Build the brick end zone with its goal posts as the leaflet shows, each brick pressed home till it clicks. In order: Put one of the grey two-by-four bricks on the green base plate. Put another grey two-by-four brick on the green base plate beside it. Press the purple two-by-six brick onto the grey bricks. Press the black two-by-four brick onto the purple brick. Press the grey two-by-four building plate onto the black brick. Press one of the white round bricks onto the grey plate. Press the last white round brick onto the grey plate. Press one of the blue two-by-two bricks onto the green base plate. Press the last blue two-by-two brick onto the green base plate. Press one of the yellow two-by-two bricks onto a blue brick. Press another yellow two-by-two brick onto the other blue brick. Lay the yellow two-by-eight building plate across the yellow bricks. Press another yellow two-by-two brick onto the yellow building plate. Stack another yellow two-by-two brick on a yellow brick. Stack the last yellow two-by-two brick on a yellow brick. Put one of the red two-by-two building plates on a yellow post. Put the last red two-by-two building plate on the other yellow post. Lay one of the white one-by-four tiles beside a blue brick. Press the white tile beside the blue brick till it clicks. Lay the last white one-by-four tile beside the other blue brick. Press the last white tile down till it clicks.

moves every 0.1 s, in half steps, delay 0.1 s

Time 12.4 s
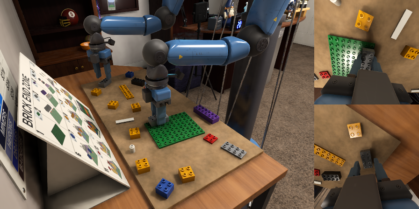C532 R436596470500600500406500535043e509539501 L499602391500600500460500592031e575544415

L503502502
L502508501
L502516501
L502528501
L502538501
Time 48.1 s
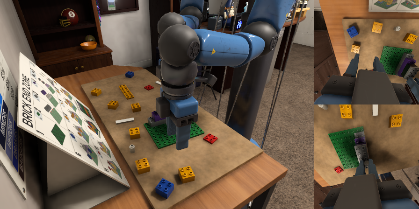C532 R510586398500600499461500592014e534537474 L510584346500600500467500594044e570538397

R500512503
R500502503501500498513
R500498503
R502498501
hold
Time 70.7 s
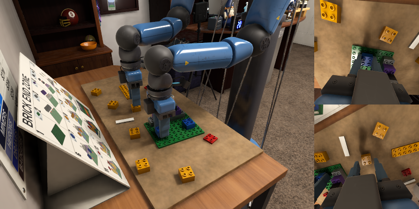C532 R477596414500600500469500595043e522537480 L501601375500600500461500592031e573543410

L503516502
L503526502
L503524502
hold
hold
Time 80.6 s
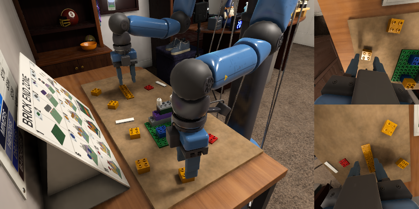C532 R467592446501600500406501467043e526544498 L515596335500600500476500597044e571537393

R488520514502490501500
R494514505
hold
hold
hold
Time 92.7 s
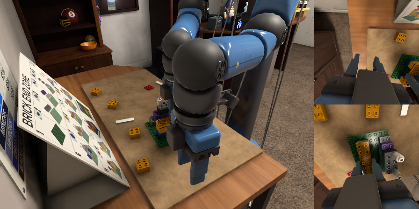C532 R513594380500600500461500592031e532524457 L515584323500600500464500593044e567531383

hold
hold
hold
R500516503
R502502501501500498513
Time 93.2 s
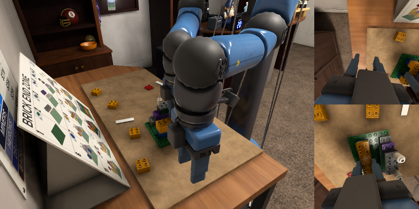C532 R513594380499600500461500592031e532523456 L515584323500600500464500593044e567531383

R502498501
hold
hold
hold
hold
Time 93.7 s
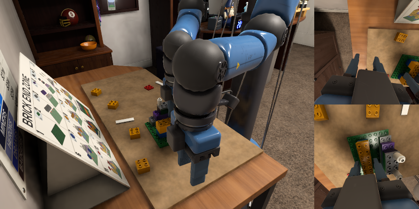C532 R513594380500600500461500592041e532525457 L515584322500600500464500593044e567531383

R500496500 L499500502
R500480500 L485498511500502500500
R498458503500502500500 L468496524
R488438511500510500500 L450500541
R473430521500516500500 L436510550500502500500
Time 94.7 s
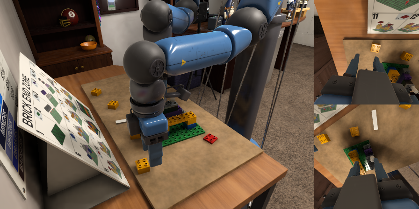C532 R498578390500600499480501598044e527529465 L493589339501600500467500594044e556527388

R422524553502524501500 L482530515
R423528554502522501500 L494520505
R423530554500522500500 L499510502
R425532552500524500500
R425534552499524502500
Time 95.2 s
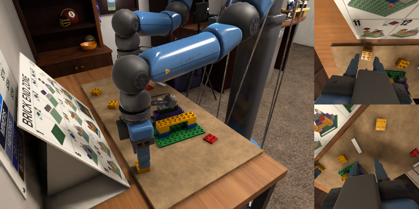C532 R476585405501600500502500600044e519532472 L488596343500600500468500595044e552525389

R430534548500522503500
R438532544502520501500
R449526535500516500500
R462522527500512500500
R477518518
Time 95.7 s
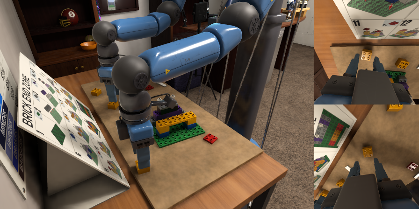C532 R459593417500600500520500598044e511531477 L487596343500600500468500595044e552525389

R489512509
R496504502
hold
hold
L502514501
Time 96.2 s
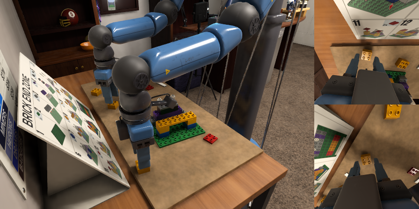C532 R454596420500600500524500597044e510530477 L487596343500600500468500595044e552525389

L502530501
L500530500
L500522500
L500516500
L500510500
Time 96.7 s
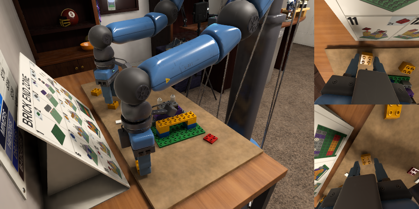C532 R455596420500600500524500597044e510530477 L488603343500600500468500595044e551524388

hold
hold
L500500500500500500460
L500500500500500500460
L500500500499500502460
hold
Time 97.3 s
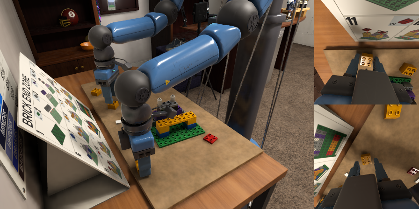C532 R455596420500600500524500597044e510530477 L487604343500600500468500595035e550523387

L502500501500500500469
hold
R500500500
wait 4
L504482505
L507462515500498500500
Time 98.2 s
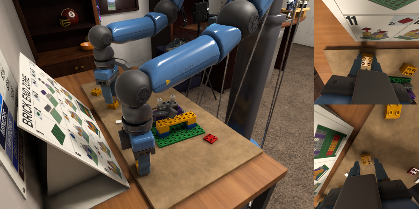C532 R455596420500600500524500597044e510530477 L488604343500600500468500595031e551524388

L513450534500496500500
L521448551500496500500
L526448564501496498500
L531452571501494498500
L532458576
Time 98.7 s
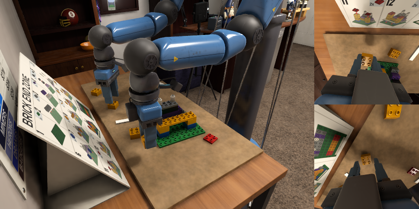C532 R455596420500600500524500597044e510530477 L492591354500600500466500594031e560533397

L532464576501496498500
L530476569501494498500
L525490562
L516508540
L507518517500498500500
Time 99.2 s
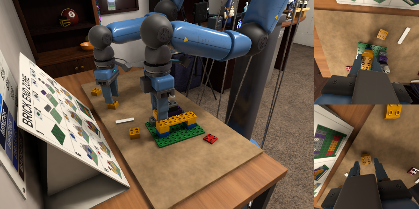C532 R455596420500600500524500597044e510530477 L500584374500600500461500592031e570541408

L503520507
L500518503
L500512500
hold
L500500500
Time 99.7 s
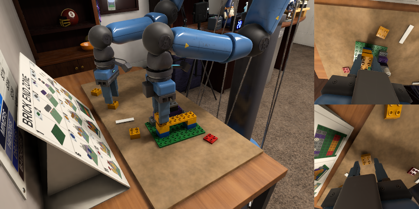C532 R455596420500600500524500597044e510530477 L501588375500600500461500592031e572542409

hold
hold
L503506500
L503512500502502501500
L504510501
L504504501500500500500
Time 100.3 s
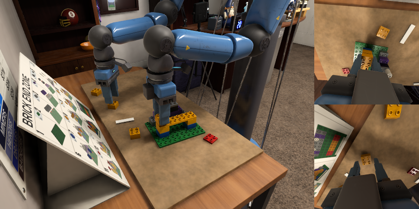C532 R455596420500600500524500597044e510530477 L501590375500600500461500592031e573542410

L503502502
L503504502
L502514501
L502526501
L502524501
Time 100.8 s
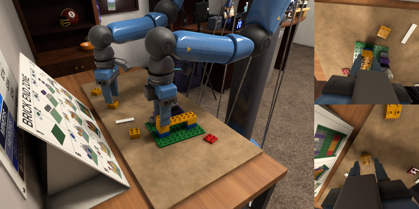C532 R455596420500600500524500597044e510530477 L502591375500600500461500592031e573543410

hold
hold
R497518498 L502510501
R498530499 L502502501
R498530499 L502498501
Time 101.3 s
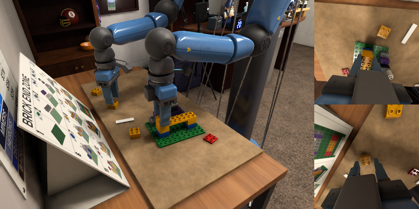C532 R455598420500600500524500597044e509530477 L502591375499600500461500592031e573543410

R500522500
R502514501
R502508501
R500504500
hold
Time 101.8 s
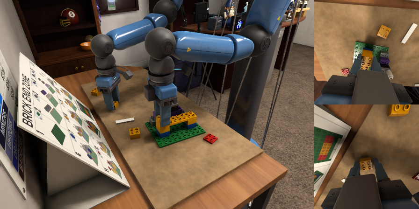C532 R455604420500600500524500597044e509530477 L502591375500600500461500592031e573543410

hold
R500500500500500500460 L500498500500500500513
R502500501500500500460
R502498501499500502460
hold
R500500500500500500500
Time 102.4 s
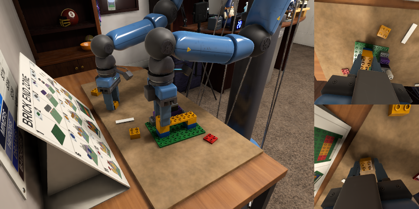C532 R455604420500600500524500597044e509530477 L502591375500600500461500592031e573543410

R500500500500500500467
hold
hold
hold
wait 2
R503478500500498500500 L503480500
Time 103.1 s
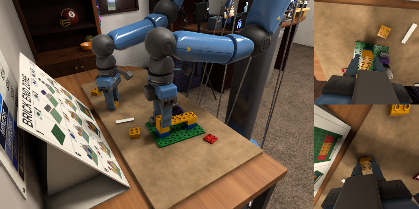C532 R455604420500600500524500597030e509530477 L502591375500600500461500592044e573543410

R508454496500494500500 L508458499
R521438488500488500500 L532454488500502500500
R540430481501482498500 L562464477500504500500
R557432471501480498500 L585478469500504500500
R572442463500480500500 L594490466501504498500
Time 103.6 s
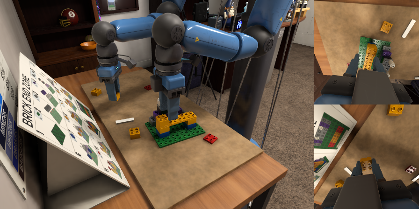C532 R459591418500600500515500599030e513532478 L509582373499600500462500593044e577544410

R580456458500480500500 L594496466500504500500
R584466456501480498500 L594500466497506500500
R585474455501480498500 L594502466497506500500
R585480455500480500500 L592504466
R588484454500480500500 L588504469498504499500
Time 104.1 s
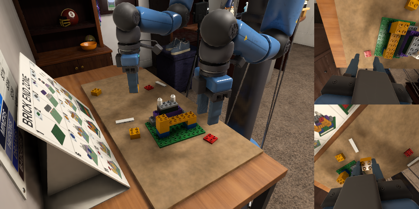C532 R481579406500600500496500600030e522534474 L535581363498600499467500594044e592548415

R588488454498480499500 L581506471500504497500
R588490454498478499500 L566508475502502497500
R589496452500478500500 L550508481502502497500
R589504452501480498500 L531510490
R584512456501480498500 L516510494
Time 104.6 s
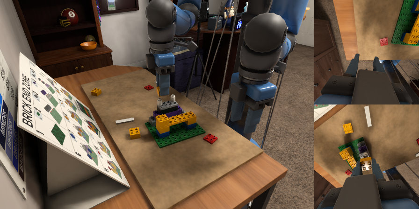C532 R506577394499600500476500597030e531533468 L555583356499600500470500595044e598548419

R571526464498482499500
R554534472498486499500
R531536483498490499500
R513530492
R503522500500498500500
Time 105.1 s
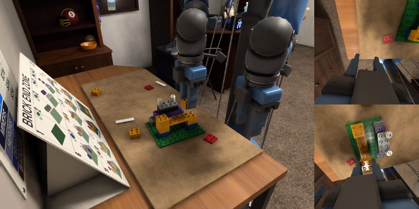C532 R522583385500600500463500593030e537530463 L557584355500600500470500595044e599548419

R500516500
R500510500
R500506500
hold
hold
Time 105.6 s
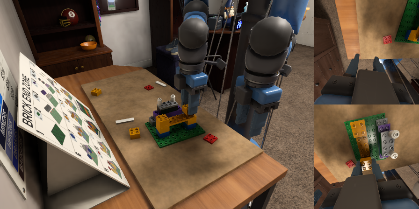C532 R523588384500600500461500592030e538530463 L557584355500600500470500595044e599548419

hold
R503506502
R506514502
R506512502
R504504501
R503502502
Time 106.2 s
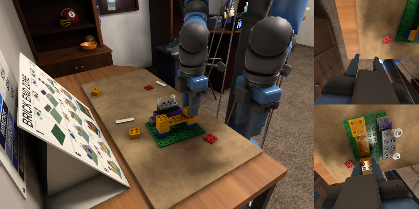C532 R524590385500600500461500592030e538530463 L557584355500600500470500595044e599548419

R503504502
R503516502
R503526502
R502524501
hold
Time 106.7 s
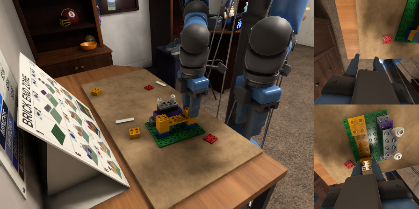C532 R524591385500600500461500592030e538530463 L557584356500600500470500595044e599548419

hold
hold
R502510504
R502500504500500500513
R503498502
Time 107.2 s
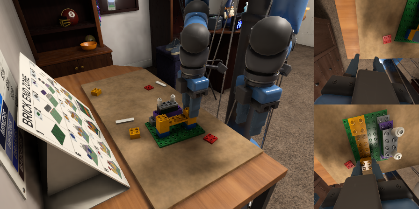C532 R524591385500600500461500592030e538531463 L557584356500600500470500595044e599548419

L502498501
hold
R499494502 L499496502
R497476500 L485486504499500502500
R494456501500498500500 L465476508496502502500
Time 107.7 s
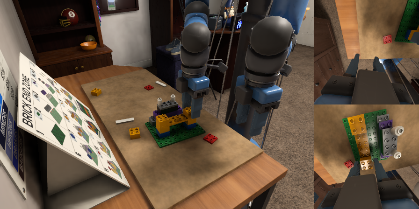C532 R525591385500600500461500592043e538531464 L557584355500600500470500595044e599548419

R479440512501492498500 L441478515495502504500
R462434527501486498500 L419486522498502503500
R439446543500482500500 L406494527499504502500
R422466553500480500500 L402498529503504500500
R414486560500480500500 L399502530504504498500
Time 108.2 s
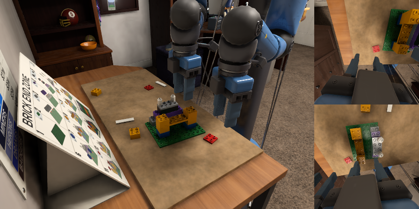C532 R516576390500600500453500588043e535533467 L539579360498600497472502596044e593548415

R413498559500482500500 L399506530505504496500
R413506559502482501500 L400508528
R413508559502480501500 L401510526502502501500
R414512560502480501500 L401512526499504502500
R414514560500482500500 L402516529500504500500
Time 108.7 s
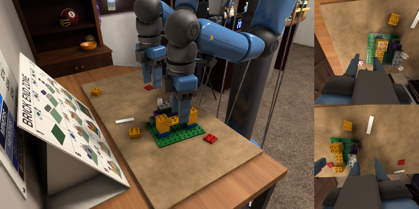C532 R492575406500600500437500578043e527536476 L511581368500600500475500597044e577544408

R413518559500482500500 L403522527
R413520559502480501500 L407528525500502503500
R416522558502480501500 L418536523500504503500
R416522558500480500500 L434542518
R416522558499480502500 L459542510
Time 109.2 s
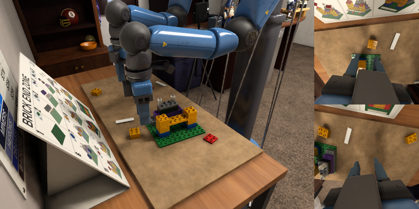C532 R471579421500600500425500566043e519537483 L488587374500600500477500597044e559536406

R417524557500482503500 L479536505499502502500
R417526557502482501500 L493524500
R418526555500480500500 L498510499
R423530551499482502500
R431532547499484502500
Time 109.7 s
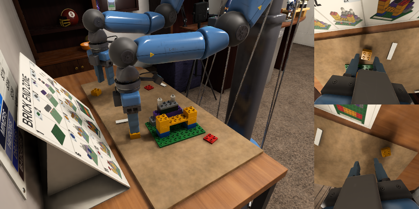C532 R447587437501600500414500551043e508534487 L479596377500600500479500598044e554533405

R447530538500486503500
R462526527502490501500 L501500498
R478520514
R491514506
R498508503499500502500
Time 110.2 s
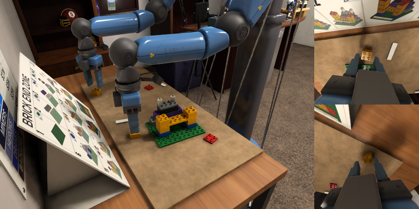C532 R432595447501600500408500540043e500530488 L479596376500600500479500598044e554533405

R500502500
hold
hold
L500514500
L500530500
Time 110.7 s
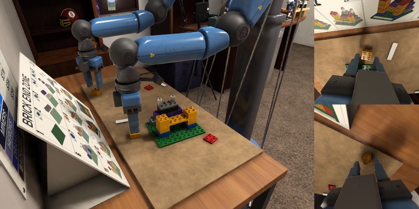C532 R431596448500600500408500540043e500530488 L479596376500600500479500598044e554533405

L500530500
L502524501
L502516501
L500510500
L500504500
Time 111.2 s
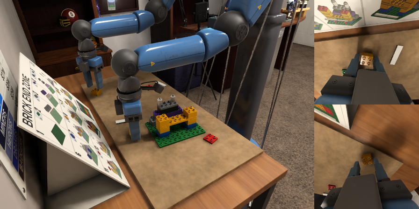C532 R431596448500600500408500540043e500530488 L479603376500600500479500598044e553532405

hold
L500500500500500500460
L500500500500500500460
L500498500500500500460
hold
L502498501500500500460
hold
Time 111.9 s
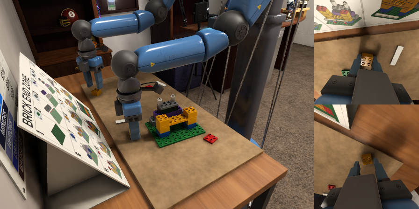C532 R431596448500600500408500540043e500530488 L479604376500600500479500598033e553532405

L500500500
hold
hold
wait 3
L503478500500498500500
L507452500500494500500
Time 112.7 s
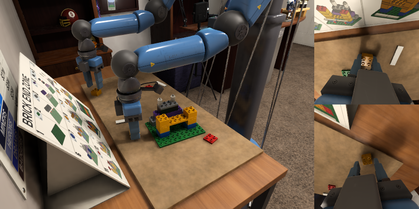C532 R431596448500600500408500540043e500530488 L479603376500600500479500598031e553532405

L520434499500490500500
L536422498500488500500
L554422496501486498500
L568428496501484498500
L572448494501486498500
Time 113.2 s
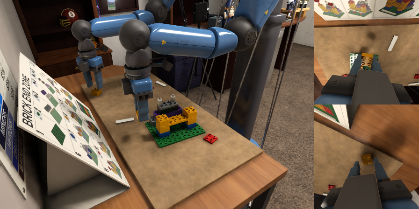C532 R431596448500600500408500540043e500530488 L489584376500600500468500595031e560537407

L567470495501488498500
L544498496501492498500
L521518498
L507522500
L502518501
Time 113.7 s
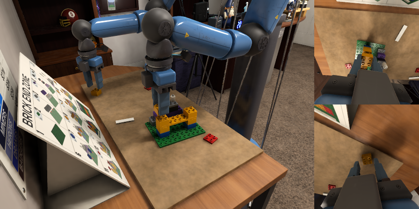C532 R431596448500600500408500540043e500530488 L501581375500600500461500592031e570542408

L500512500
L500506500
hold
hold
L503508502
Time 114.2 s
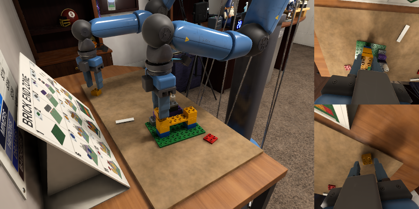C532 R431596448500600500408500540043e500530488 L501583375500600500461500592031e571542409

L505514503
L505512503
L503504502
hold
L503506500
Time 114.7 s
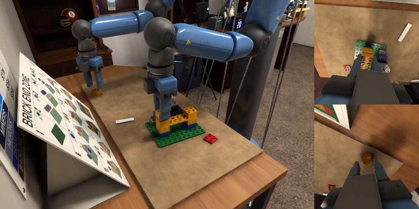C532 R431596448500600500408500540043e500530488 L502585375500600500461500592031e572542409

L503516500
L502528501
R500500500 L502526501
hold
hold
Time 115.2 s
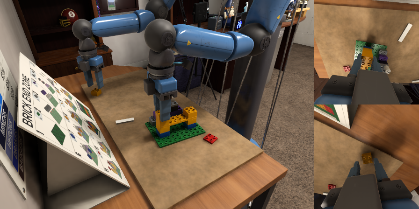C532 R432596448500600499408500540043e500529488 L502586375500600500461500592031e572542409

hold
R497516498 L503512500
R495530497 L503502500
R497532498 L503500500
R500524500
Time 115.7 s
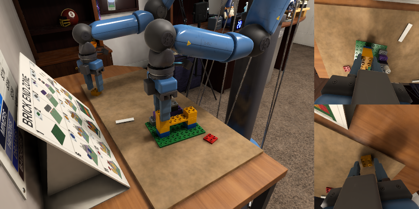C532 R431600448500600500408500540043e499529488 L502586375500600500461500592031e573543410

R502514501
R500508500
R500504500 L502498501
hold
R500500500
